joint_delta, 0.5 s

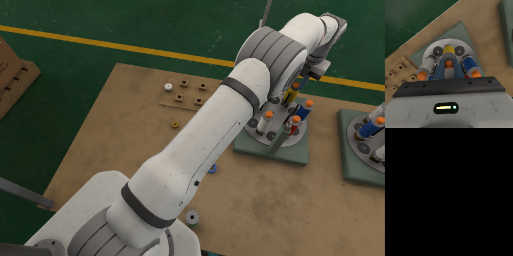R joints 6 65 50 0 65 -4, 786 -75 971, 0 0 -100, -4 -100 0, 21. Torso joints 611. Base. Camera 118 -116 1605, 40 31 -86, 60 -80 -1

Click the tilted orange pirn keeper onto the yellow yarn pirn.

R500492500500508500479 B500500500
